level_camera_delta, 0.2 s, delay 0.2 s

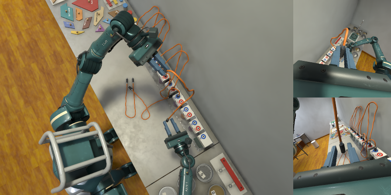R 152 1100 203, -38 11 92, 92 13 37, 30. L 88 719 317, 68 51 -53, -61 -1 -79, 13. Base. Camera 1429, 4 96 29, 100 -4 0

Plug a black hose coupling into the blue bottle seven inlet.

R497501510500500500500 L500500500500500500487
